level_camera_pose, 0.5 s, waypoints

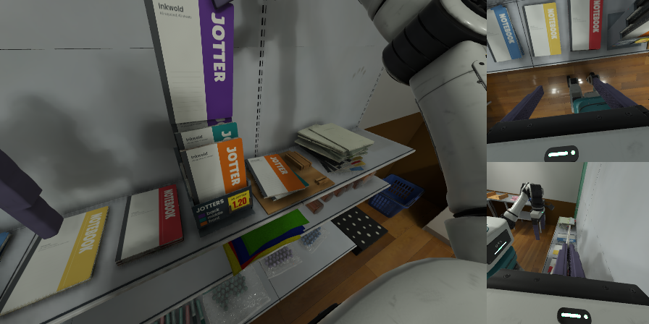R -46 -63 397, -82 40 -42, -45 1 89, 5. L -270 154 68, 0 100 0, 88 0 47, 128. Base. Head -28 36. Camera 417, 0 59 81, 100 0 0
R488484349418540458455501589005 L433538267500600500588500547128 B500500500 E500500

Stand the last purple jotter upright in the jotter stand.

R486512354423543452456519588000
